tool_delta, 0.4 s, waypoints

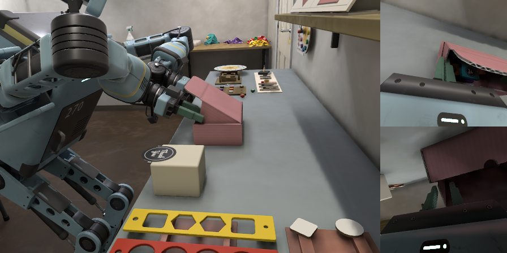R 12 262 769, 89 40 -19, 23 -5 97, 30. L 53 263 950, 90 41 -16, -16 -3 -99, 2. Base. Camera 349, -2 36 93, 100 7 0

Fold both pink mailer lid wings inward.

R499491486500500500500 L501500500500501499498 B500500500
